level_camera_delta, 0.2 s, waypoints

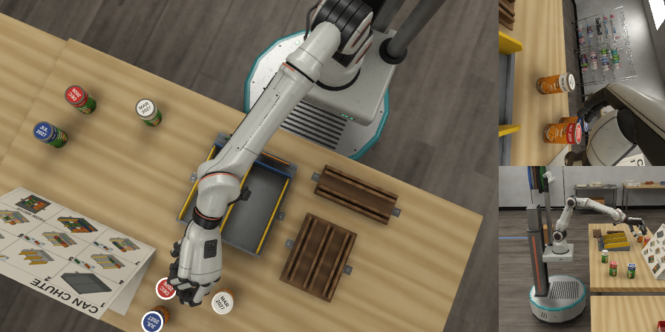R -160 1098 -82, -60 75 -29, 28 -14 -95, 75, tips 21 18 176, 33 114 178, 9 114 178, -14 57 94, -31 55 85. Base. Camera 1220, 1 99 16, 100 -1 0

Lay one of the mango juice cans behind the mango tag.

R497499486501492515501t499500500i500500500m500500500r500500501l500500500
